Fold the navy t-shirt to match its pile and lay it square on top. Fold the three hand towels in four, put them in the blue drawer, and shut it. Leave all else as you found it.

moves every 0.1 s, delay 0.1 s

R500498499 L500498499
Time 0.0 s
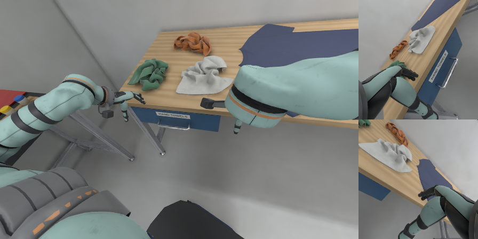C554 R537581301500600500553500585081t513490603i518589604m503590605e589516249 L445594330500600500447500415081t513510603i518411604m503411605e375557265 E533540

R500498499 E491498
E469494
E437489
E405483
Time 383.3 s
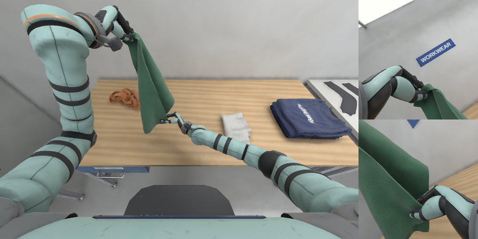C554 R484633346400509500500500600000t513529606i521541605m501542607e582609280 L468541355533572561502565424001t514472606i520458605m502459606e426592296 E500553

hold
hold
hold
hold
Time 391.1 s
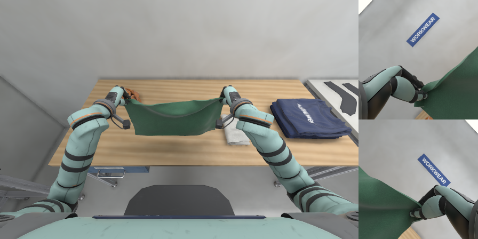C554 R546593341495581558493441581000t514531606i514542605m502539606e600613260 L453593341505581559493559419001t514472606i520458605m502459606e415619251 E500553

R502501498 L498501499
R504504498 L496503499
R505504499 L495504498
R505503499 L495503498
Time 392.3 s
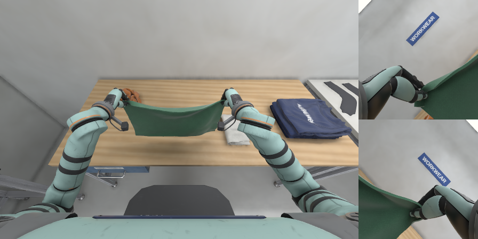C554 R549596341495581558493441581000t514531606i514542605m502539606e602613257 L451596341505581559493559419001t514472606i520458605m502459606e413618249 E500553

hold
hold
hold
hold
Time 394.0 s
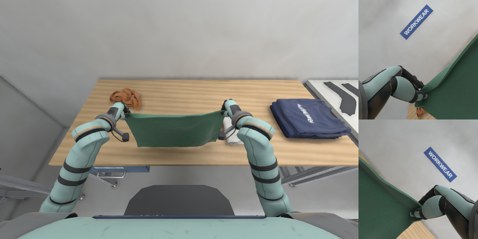C554 R550607337496587549492450586000t514531606i514542605m502539606e582625243 L450610337505587550493550414001t514472606i520458605m502459606e412620240 E500553

R501517527498500500500 L500517527498500500500
R500516527 L499516527498500500500
R500516527499500500500 L500516526
R500516526 L500516526
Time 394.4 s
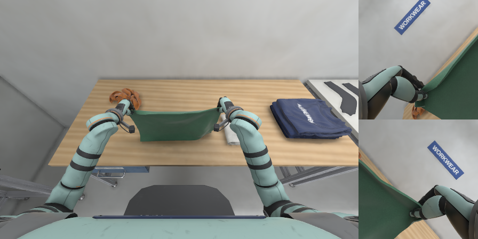C554 R550615349496588547492453588000t514531606i514542605m502539606e582623249 L450618349504588547493547412001t514472606i520458605m502459606e413619246 E500553

R501517526 L500516526500500500500
R501517526 L501517526
R501518525 L501518525
R501518524 L500518524
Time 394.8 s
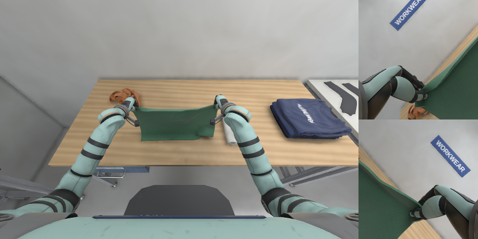C554 R550624361496589546492454588000t514531606i514543605m502539606e582622256 L450627361504588546493547412001t514472606i520458605m502459606e415618254 E500553

R500519524 L500519523
R500522522501500500500 L500521522501500500500
R500523520502500500500 L500523521502500500500
R500524519503500500500 L500524519503500500500
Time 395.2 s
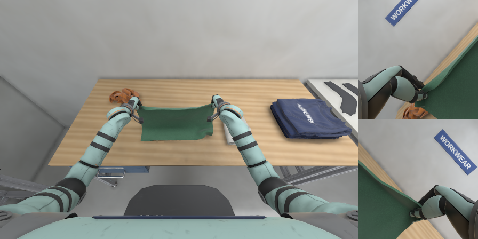C554 R550634371496588547492453588000t514531606i514543605m502539606e581619262 L450637371504588547492547412001t514472606i520458605m502459606e419617261 E500553

R501523516 L500522516
R501517511502500500500 L500518511502500500500
R500510506 L500511506
R500503502
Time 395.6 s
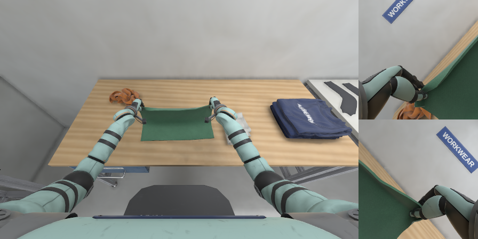C554 R550644378496587549492451587000t514531606i514543605m502539606e578618266 L449647378504587549492550414001t514472606i520458605m502459606e423616265 E500553

L500499499
hold
hold
hold
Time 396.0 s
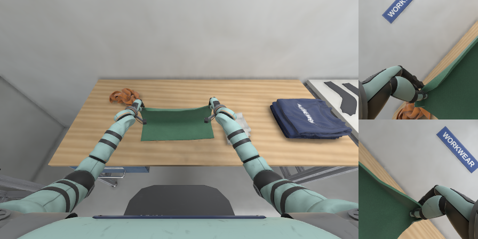C554 R550644378496587550492450586000t514531606i514543605m502539606e578618267 L449647378504587550493550414001t514472606i520458605m502459606e424616266 E500553

hold
R501499499 L501498500
R501498499
hold
hold
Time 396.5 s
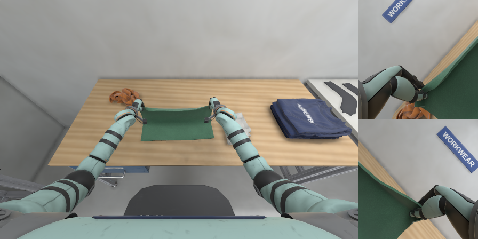C554 R550644378496587549492450586000t514531606i514543605m502539606e578618267 L450647378504587550493550414001t514472606i520458605m502459606e424616266 E500553

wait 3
R501504497502500500500 L500502496502500500500
R501509495503500501500 L500507492503499500500
R501513491505500501500 L500512488504498499500
R501518487506500500500 L500515485506497499500
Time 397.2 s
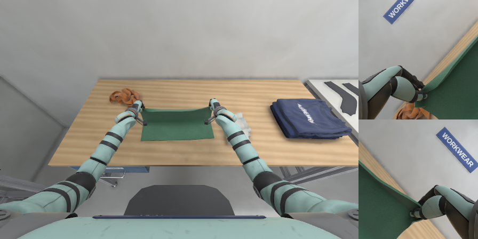C554 R550646377496586551492448585000t514531606i514543605m502539606e577619265 L450649377504586552493552415001t514472606i520458605m502459606e425618264 E500553

R501519485506500500500 L500516482506497500500
R502517484505501501500 L501516480505497501500
R502516482504501500500 L501515480505497500500
R501515481504501500500 L501514480504498500500
